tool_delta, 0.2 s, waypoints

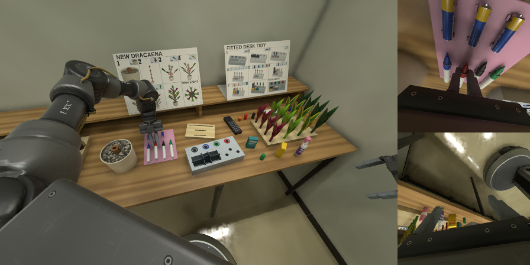R 610 496 224, -39 91 16, -37 0 -93, 110. L -231 595 472, 11 88 -45, 97 0 24, 15. Base. Head 22 47. Camera 629, 0 73 68, 100 0 0

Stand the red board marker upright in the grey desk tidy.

R500500500 L474520471498507507485 B500500500 E500500
